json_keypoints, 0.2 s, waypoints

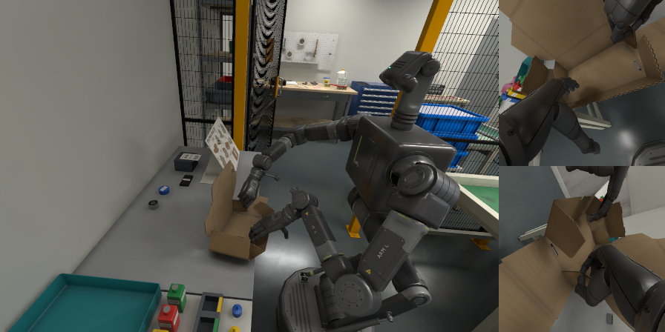R 496 -95 848, 47 2 -88, -4 100 0, 0, tips 17 36 106, 19 50 107, 7 45 63, -10 43 56, -22 42 51. L 377 79 845, 2 0 -100, -100 -8 -2, 96, tips 15 22 117, 21 -115 118, 4 -117 119, -12 -116 116, -28 -113 96. Base. Camera 451 715 1523, 3 -87 -49, -100 -6 5
{"right": {"points": [440.3, -97.8, 953.6, 496.9, -105.3, 847.6, 496.1, -85.3, 847.6], "thumb": [17.2, 36.1, 106.2], "index": [19.5, 50.0, 107.3], "middle": [6.7, 45.1, 62.7], "ring": [-9.9, 42.9, 55.8], "little": [-21.8, 42.0, 50.7]}, "left": {"points": [375.1, 78.7, 965.4, 319.2, 74.3, 844.4, 434.9, 83.0, 846.3], "thumb": [14.7, 22.5, 117.4], "index": [20.9, -115.5, 118.0], "middle": [4.1, -116.8, 119.3], "ring": [-12.1, -115.7, 116.3], "little": [-27.8, -113.1, 95.9]}, "base": [0.0, 0.0, 0.000]}

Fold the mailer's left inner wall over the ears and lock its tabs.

{"right": {"points": [440.2, -98.0, 952.1, 496.7, -105.9, 846.0, 495.9, -85.4, 846.1], "thumb": [20.2, 51.1, 98.2], "index": [22.8, 35.9, 96.2], "middle": [6.7, 44.3, 63.3], "ring": [-10.0, 43.2, 55.7], "little": [-21.0, 41.1, 51.3]}, "left": {"points": [382.6, 96.2, 1019.3, 332.9, 97.1, 895.6, 448.6, 95.7, 903.6], "thumb": [15.3, 23.0, 117.5], "index": [20.8, -115.0, 118.5], "middle": [3.9, -116.0, 119.1], "ring": [-12.3, -116.3, 116.2], "little": [-28.1, -114.0, 95.6]}, "base": [-0.1, 0.1, 0.000]}
